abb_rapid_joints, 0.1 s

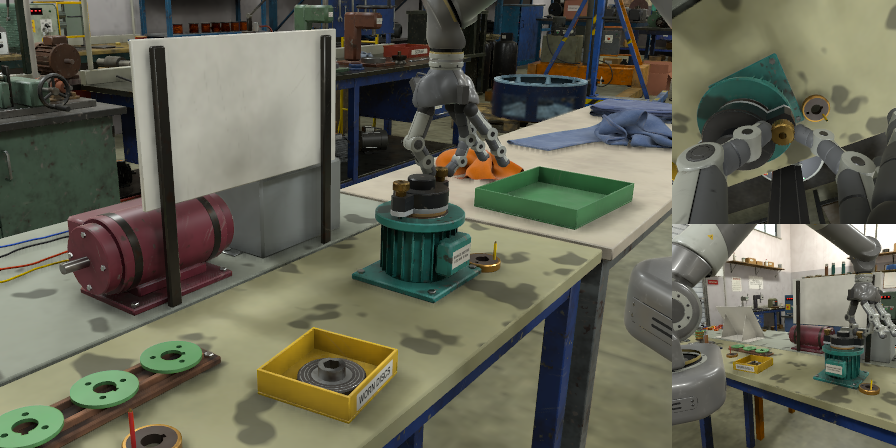R joints -27 36 -18 79 -11 79 68, 667 159 197, 0 0 -100, 13 -99 0, 21, tips 0 -25 175, 30 115 165, 0 19 177, -30 116 164. Torso joints 721. Camera -474 720 495, 91 -29 -31, -30 -95 1
MoveAbsJ [-26.7,36.2,-18.1,79.4,-10.8,78.5,67.7], vmax, fine, tool0;
g_MoveTo 20.7;
Set_thumb [0.0,-24.6,175.3];
Set_index [30.3,114.6,165.4];
Set_middle [0.0,19.4,177.2];
Set_ring [-30.3,115.7,164.0];
Set_torso [721.1];

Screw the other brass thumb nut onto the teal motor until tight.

MoveAbsJ [-29.2,36.2,-21.9,79.9,-8.2,78.3,82.2], vmax, fine, tool0;
g_MoveTo 5.9;
Set_thumb [0.0,5.7,161.8];
Set_index [30.3,106.6,170.4];
Set_middle [0.0,-22.6,153.2];
Set_ring [-30.3,107.7,169.0];
